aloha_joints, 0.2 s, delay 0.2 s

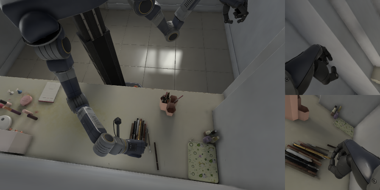R joints 36 25 -36 83 45 -80 -40, 504 -161 56, -10 9 -99, 70 71 0, 0, tips 17 38 106, 19 53 107, 7 44 68, -10 42 60, -22 40 54. L joints 76 41 -7 106 66 -91 -30, 407 505 368, 57 0 -82, -82 0 -57, 10, tips 17 -29 107, 18 -65 108, 7 -44 74, -10 -40 66, -22 -39 59. Torso joints 594. Camera 631 -180 841, -39 24 -89, 61 79 -5
[1.320, 0.713, -0.127, 1.844, 1.160, -1.588, -0.522, 0.10, 0.017, -0.029, 0.107, 0.018, -0.065, 0.108, 0.007, -0.044, 0.074, -0.010, -0.040, 0.066, -0.022, -0.039, 0.059, 0.620, 0.434, -0.635, 1.444, 0.781, -1.391, -0.706, 0.00, 0.017, 0.038, 0.106, 0.019, 0.053, 0.107, 0.007, 0.044, 0.068, -0.010, 0.042, 0.060, -0.022, 0.040, 0.054, 0.594]

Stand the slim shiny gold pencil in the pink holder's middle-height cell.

[1.320, 0.713, -0.127, 1.844, 1.160, -1.588, -0.523, 0.11, 0.017, -0.029, 0.108, 0.018, -0.065, 0.108, 0.007, -0.044, 0.074, -0.010, -0.040, 0.066, -0.021, -0.039, 0.059, 0.569, 0.400, -0.716, 1.706, 0.558, -1.404, -0.626, 0.00, 0.018, 0.041, 0.104, 0.020, 0.049, 0.106, 0.007, 0.044, 0.066, -0.010, 0.042, 0.059, -0.021, 0.041, 0.053, 0.594]
